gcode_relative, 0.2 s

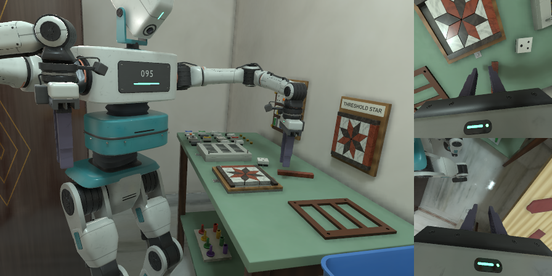R 300 -330 180, 0 0 -100, 97 -25 0, 33. L 482 375 69, -4 4 -100, -64 76 5, 33. Base. Camera 905 -571 392, -63 74 -25, 75 66 6

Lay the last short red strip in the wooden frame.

T2 G91 G1 X10.8 Y36.9 Z-9.4 A-1.2 B-1.1 C-3.3 S32.6
